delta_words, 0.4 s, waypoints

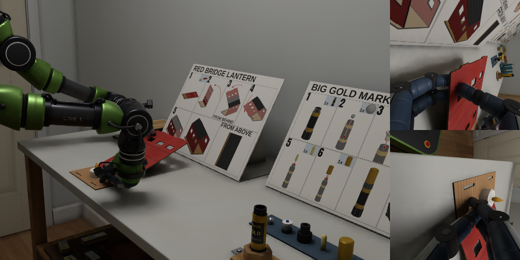R -206 438 1070, -45 67 59, -42 -74 52, 0, tips 0 30 137, 12 28 155, -12 28 155. L -118 374 1318, 67 54 -51, 12 -75 -65, 3, tips 0 11 130, 12 -9 132, -12 -9 131. Base. Camera 1236, 0 26 97, 100 -2 0

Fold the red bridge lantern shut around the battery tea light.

R left 3 down 13 tipnear 2 tipright 1t500504497i500471493m500469492 L right 2 down 2 tipaway 0 close 3t500483488i500511491m500513491 B500500500
